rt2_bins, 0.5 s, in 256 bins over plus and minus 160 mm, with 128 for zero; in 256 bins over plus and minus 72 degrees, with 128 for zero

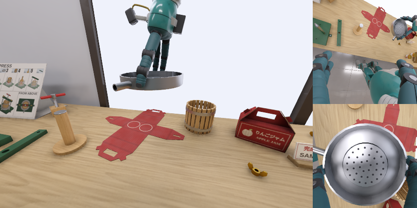R 489 40 241, 4 20 -98, 99 -14 2, 126, tips 0 -85 140, 12 84 141, -12 84 140. L 251 413 485, 37 -30 -88, 3 -94 33, 126, tips 0 75 145, 12 -74 147, -12 -74 147. Base. Head 4 21. Camera 201 7 278, 93 7 -36, 8 -100 0

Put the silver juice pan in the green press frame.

0 128 128 128 128 128 127 0 128 128 128 128 128 128 128 128 128 128 128 128 128 128 128 0 128 128 128 128 128 128 128 128 128 129 137 129 128 128
